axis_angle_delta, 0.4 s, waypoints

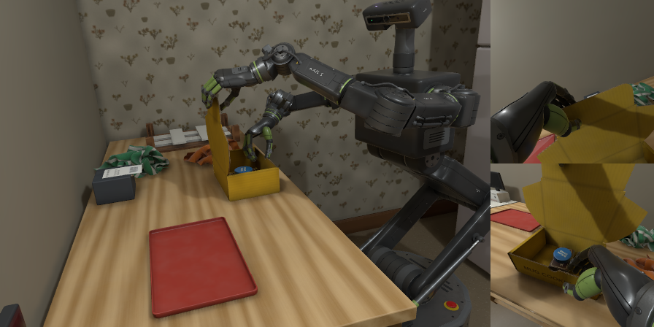R 483 -127 65, 17 48 -86, 98 -15 11, 26, tips 15 26 125, 21 68 126, 4 67 125, -12 68 122, -27 70 109. L 637 -64 270, 38 -43 -82, -87 13 -47, 26, tips 15 -27 125, 21 -67 125, 4 -67 125, -13 -68 122, -28 -70 109. Base. Camera 971 932 456, -36 -87 -33, -91 40 -8

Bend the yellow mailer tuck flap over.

right position: 0.0 0.0 0.0; rotation: 0.88 0.31 -0.36 0.1; gripper: 1.6; thumb: 0.0 0.5 0.0; index: 0.0 -0.6 0.0; middle: 0.0 -0.5 0.0; ring: 0.0 -0.5 0.0; little: 0.0 -0.5 0.0
left position: 0.0 0.0 0.0; gripper: 1.6; thumb: 0.0 -0.6 0.0; index: 0.0 0.4 0.0; middle: 0.0 0.5 0.0; ring: 0.0 0.5 0.0; little: 0.0 0.5 0.0
base: 0.0 0.0 0.0
